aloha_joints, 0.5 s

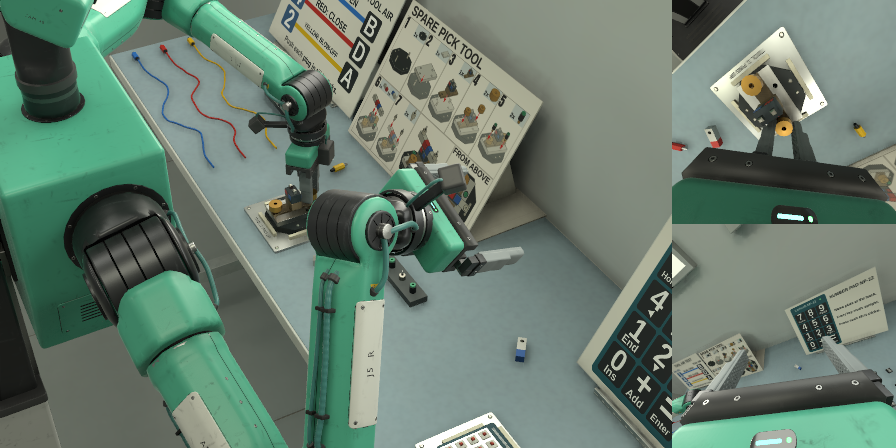R joints 11 65 45 138 80 -87 -135, 434 -425 1360, 90 18 -40, 4 -94 -34, 110. L joints 82 48 -103 114 -103 75 -157, 502 208 935, 0 0 -100, 71 71 0, 23. Torso joints 725. Base. Camera -122 -1189 2125, 33 69 -64, 89 -45 -2
[1.432, 0.833, -1.792, 1.988, -1.795, 1.316, -2.735, 0.21, 0.198, 1.134, 0.780, 2.403, 1.402, -1.525, -2.358, 1.00, 0.725, 0.000, 0.000, 0.000]

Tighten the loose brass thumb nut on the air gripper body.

[1.431, 0.832, -1.792, 1.987, -1.795, 1.316, -2.731, 0.35, 0.198, 1.134, 0.781, 2.403, 1.403, -1.526, -2.357, 1.00, 0.725, 0.000, 0.000, 0.000]
